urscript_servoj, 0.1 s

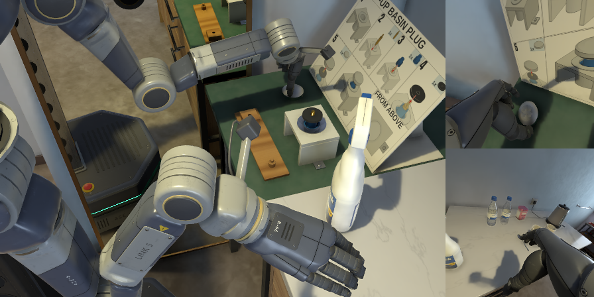R joints 2 21 1 128 -5 -100 30, 474 -214 270, 29 23 -93, 86 -49 14, 96, tips 15 -12 123, 21 106 124, 4 106 125, -13 107 122, -28 104 102. L joints 20 32 -6 65 -27 -74 57, 559 429 41, 0 0 -100, -37 -93 0, 47, tips 15 -4 124, 15 -90 126, 6 -43 74, -10 -40 66, -21 -39 60. Torso joints 702. Base. Camera 349 -560 866, 1 68 -73, 100 -5 -4
servoj([0.0310, 0.3659, 0.0110, 2.2281, -0.0804, -1.7385, 0.5165]) # right
rq_move(0) # right
set_thumb([0.015, -0.012, 0.123]) # right
set_index([0.021, 0.106, 0.124]) # right
set_middle([0.004, 0.106, 0.125]) # right
set_ring([-0.013, 0.107, 0.122]) # right
set_little([-0.028, 0.104, 0.102]) # right
servoj([0.3411, 0.5532, -0.1074, 1.1276, -0.4713, -1.2993, 0.9953]) # left
rq_move(130) # left
set_thumb([0.015, -0.004, 0.124]) # left
set_index([0.015, -0.090, 0.126]) # left
set_middle([0.006, -0.043, 0.074]) # left
set_ring([-0.010, -0.040, 0.066]) # left
set_little([-0.021, -0.039, 0.060]) # left
set_torso([0.702])
set_base([0.000, 0.000, 0.0000])

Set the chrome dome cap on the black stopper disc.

servoj([0.3356, 0.5454, -0.1082, 1.0759, -0.4848, -1.2552, 1.0371]) # left
rq_move(160) # left
set_thumb([0.015, -0.013, 0.124]) # left
set_index([0.015, -0.083, 0.126]) # left
set_middle([0.006, -0.043, 0.075]) # left
set_little([-0.021, -0.040, 0.060]) # left
set_base([0.000, 0.000, 0.0001])
